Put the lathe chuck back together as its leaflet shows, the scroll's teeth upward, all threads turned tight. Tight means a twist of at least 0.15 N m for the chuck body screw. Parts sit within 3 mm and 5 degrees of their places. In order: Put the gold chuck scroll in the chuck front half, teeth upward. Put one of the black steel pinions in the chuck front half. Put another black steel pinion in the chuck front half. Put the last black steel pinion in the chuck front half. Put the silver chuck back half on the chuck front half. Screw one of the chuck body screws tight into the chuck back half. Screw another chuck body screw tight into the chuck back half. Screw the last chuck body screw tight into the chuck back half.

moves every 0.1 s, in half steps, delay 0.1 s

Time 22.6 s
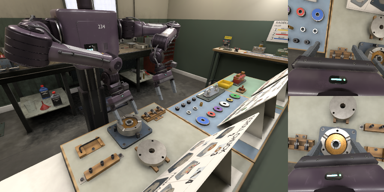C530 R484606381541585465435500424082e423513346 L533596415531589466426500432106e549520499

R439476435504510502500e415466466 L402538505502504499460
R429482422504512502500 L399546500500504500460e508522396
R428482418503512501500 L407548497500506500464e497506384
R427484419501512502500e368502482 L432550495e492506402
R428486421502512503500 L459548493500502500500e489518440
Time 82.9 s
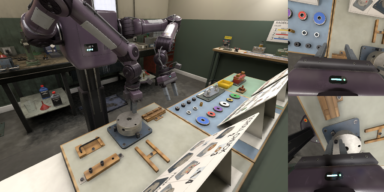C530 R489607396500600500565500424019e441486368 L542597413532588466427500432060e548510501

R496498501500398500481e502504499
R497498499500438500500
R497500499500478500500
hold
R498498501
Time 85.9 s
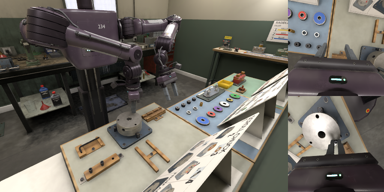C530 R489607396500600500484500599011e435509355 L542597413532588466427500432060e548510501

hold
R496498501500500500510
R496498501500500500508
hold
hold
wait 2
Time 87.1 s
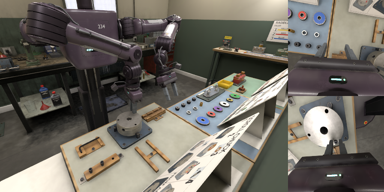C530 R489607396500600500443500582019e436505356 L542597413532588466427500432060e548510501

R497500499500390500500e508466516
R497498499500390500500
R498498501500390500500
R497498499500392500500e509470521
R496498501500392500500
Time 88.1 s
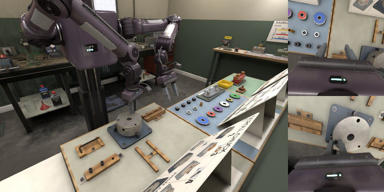C530 R489607396500600500467500406019e441486368 L542597413532588466427500432060e548510501

R497500499500390500500e501506497
R497500499500390500500e502504499
R497498499500392500500e501504497
R498498501500392500500e501500502
R498500501500390500500e502500503
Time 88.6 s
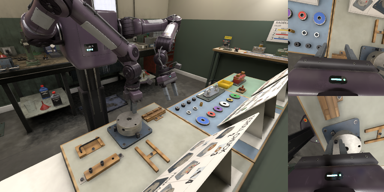C530 R489607396500600500557500418019e441487367 L542597413532588466427500432060e548510501

R496498501500414500481e502502499
R496498501500460500500
hold
hold
hold
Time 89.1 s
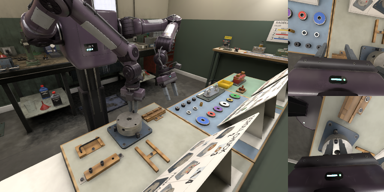C530 R489608396500600500593500464018e441487368 L542597413532588466427500432060e548509501

hold
R498500501500526500500
R498500501500570500500
R498500501502600499500
R498500501501608497500
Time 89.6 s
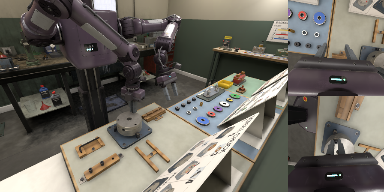C530 R489608396500600500575500434011e440491364 L542597413532588466427500432060e548509501

R498500501499610498500
R498500501500610500500e494534480
R498500501500608500500
R498500501499608498500
R498500501501610497500
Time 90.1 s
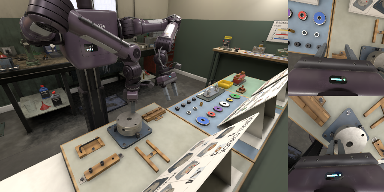C530 R489608396500600500481499402011e437501358 L542597413532588466427500432060e548510501

R497500499502610499500e494534487
R497500499500610500500
R497500499500610500500
R497500499500610500500e494526492
R497500499500608500500e499504498
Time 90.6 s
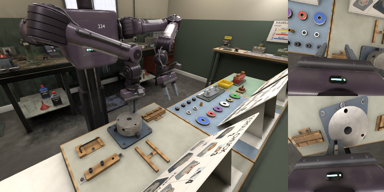C530 R489608396500600500405500468011e435509355 L542597413532588466427500432060e548510501

R497500499500608500500
R497500499500610500500e500502500
R497500499500610500500e505498504
R497500499500608500500e506498506
R497500499499610498500e500502500
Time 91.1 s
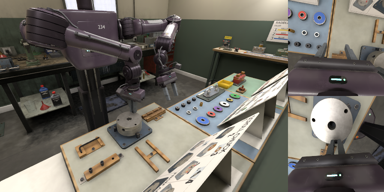C530 R489608396500600500425500566011e435509354 L542596413532588466427500432060e548509501

R497500499500610500500e501498502
R497500499500584500500
R497500499500540500500
hold
hold
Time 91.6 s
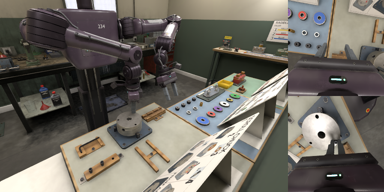C530 R489608396500600500485500599011e435510354 L542597413532588466427500432060e548510501

R497498499500498500510
R497498499500500500508
hold
hold
hold
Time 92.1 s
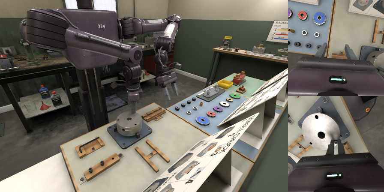C530 R489608396500600500485500599019e435510354 L542597413532588466427500432060e548510501

hold
R497500502500492500500
R497500502500452500500
R498498501499412498500e507470510
R497498499499394498500
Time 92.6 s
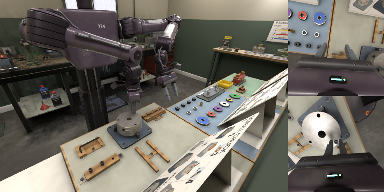C530 R489608396500600500470500595019e435509355 L542597413532588466427500432060e548510501

R496498501500390500500
R496498501500390500500e512470518
R497500499500392500500
R497498499500392500500
R496498501500390500500e511464524
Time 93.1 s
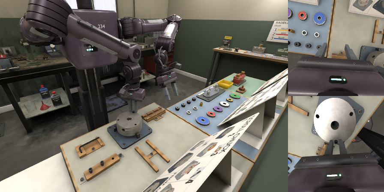C530 R489608396500600500401500513019e438498359 L542597413532588466427500432060e548510501

R497498499500390500500
R498498501500390500500
R498498501500392500500
R497498499499392498500e510466529
R496500501502390499500e507476522
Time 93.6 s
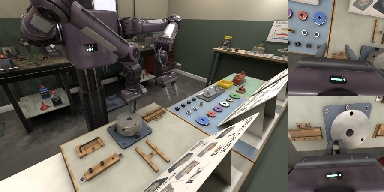C530 R489608396500600500439499421019e440488367 L542597413532588466427500432060e548510501

R496500501500390500500e504492509
R497498499500392500500e501502502
R497498499500392500500e499506496
R498498501500390500500e503504501
R498500501500390500500e502500503
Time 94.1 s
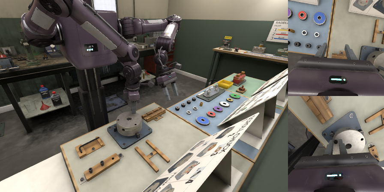C530 R489608396500600500528500404019e441487367 L542597413532588466427500432060e548510501

R497500499500390500500e502504499
R496498501500398500481e501504497
R496498501500438500500
R497500499500478500500
R498498501
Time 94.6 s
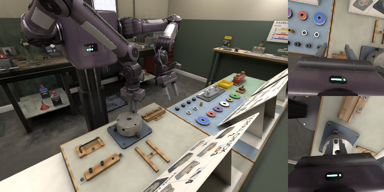C530 R489608396500600500593500463019e441487368 L542597413532588466427500432060e548510501

hold
hold
R498498501500508500500
R498498501500548500500
R498498501502588499500
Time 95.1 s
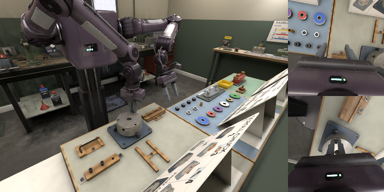C530 R489608396500600499590500457011e441488367 L542597413532588466427500432060e548510501

R498498501501606497500
R498498501499610498500
R498498501500610500500
R498498501500610500500
R498498501499610498500
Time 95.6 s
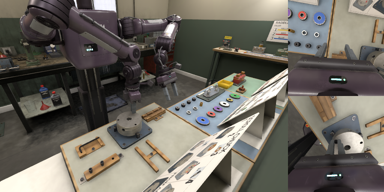C530 R489608396500600500522500403011e438496360 L542597413532588466427500432060e548510501

R500498500499608498500e491530482
R499498498501608497500
R499498498499610498500
R499498498500610500500
R499498498500610500500e493528490
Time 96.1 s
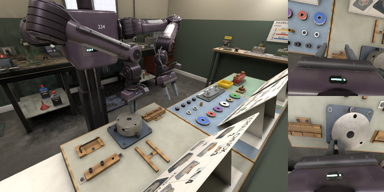C530 R489608396500600500420500440011e436508355 L542597413532588466427500432060e548510501

R499498498499610498500e498510497
R497498499499610498500e499504498
R497498499500610500500e500500500
R497498499500608500500e504500502
R497498499500608500500e505498504
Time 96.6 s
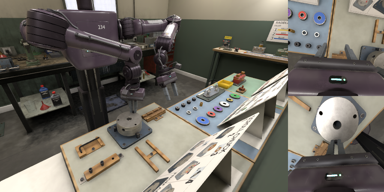C530 R489608396500600500408500539011e435510354 L542597413532588466427500432060e548509501

R497498499500610500500e501502502
R497498499500610500500e501502502
R497498499500602500500e500496500
R497498499500562500500
R497498499500520500500
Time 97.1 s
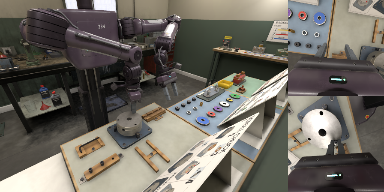C530 R489608396500600500481500598011e435510354 L542597413532588466427500432060e548510501

hold
hold
R497498499500500500510
R497498499500500500508
hold
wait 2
